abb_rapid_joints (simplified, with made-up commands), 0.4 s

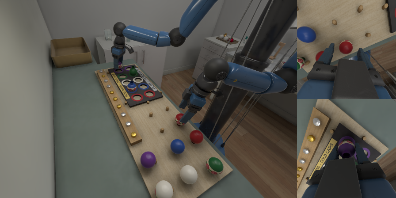R joints 49 20 78 -1 -90 10, 410 -602 70, 8 -12 -99, -86 -52 -1, 53. L joints -34 6 100 4 -92 -14, 438 -45 91, 16 -18 -97, -76 -65 0, 75. Torso joints 808. Base. Camera 836 130 511, -53 -53 -66, -74 67 7
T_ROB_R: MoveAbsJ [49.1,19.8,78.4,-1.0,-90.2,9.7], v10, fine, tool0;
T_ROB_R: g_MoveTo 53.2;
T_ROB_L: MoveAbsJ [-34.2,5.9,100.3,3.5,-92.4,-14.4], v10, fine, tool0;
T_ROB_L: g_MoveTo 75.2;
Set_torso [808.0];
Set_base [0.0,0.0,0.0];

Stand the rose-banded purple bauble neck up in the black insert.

T_ROB_R: MoveAbsJ [49.1,19.7,74.1,-1.0,-85.8,9.8], v80, fine, tool0;
T_ROB_R: g_MoveTo 47.2;
T_ROB_L: MoveAbsJ [-34.2,5.2,95.4,3.6,-86.9,-14.7], v100, fine, tool0;
Set_base [0.0,0.2,0.0];
